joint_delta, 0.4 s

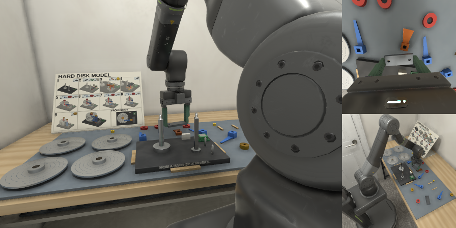R joints -2 45 87 0 48 -3, 567 -51 73, 0 0 -100, 7 -100 0, 78. Torso joints 476. Base. Camera -23 175 261, 92 -32 -24, -34 -94 -3

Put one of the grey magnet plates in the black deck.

R525452576496474840491 B500500500
